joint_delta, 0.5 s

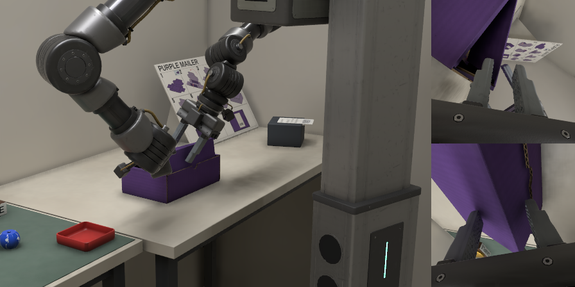R joints 63 -9 -120 92 -33 -45 62, 352 153 110, 27 44 -86, -88 -26 -41, 52. L joints 16 53 -108 104 59 1 -36, 328 238 122, 78 -54 -31, 41 7 91, 24. Torso joints 943. Base. Camera -969 1044 540, 77 -58 -25, -60 -80 0

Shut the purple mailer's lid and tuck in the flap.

R495492565410388694537499 L525624482664407402564500 B500500500
